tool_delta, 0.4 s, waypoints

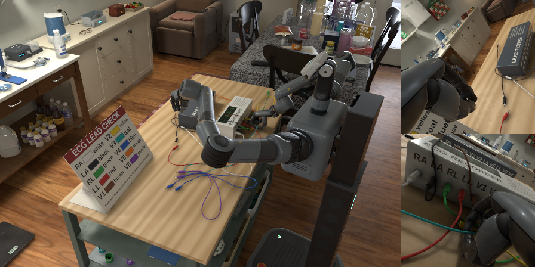R 305 1118 1664, -23 97 -8, -80 -14 59, 0, tips 18 37 108, 24 51 109, 6 44 75, -13 40 67. L -89 840 1410, -8 98 17, 42 19 -89, 0, tips 16 -41 122, 24 -52 125, 6 -51 125, -13 -52 121. Base. Camera 1129, 0 57 82, 100 0 0

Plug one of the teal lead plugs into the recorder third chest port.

R503503483t501510495i499490494m500500495r500500495 L500500500t501498500i500502499m500501499r500500500 B500500500
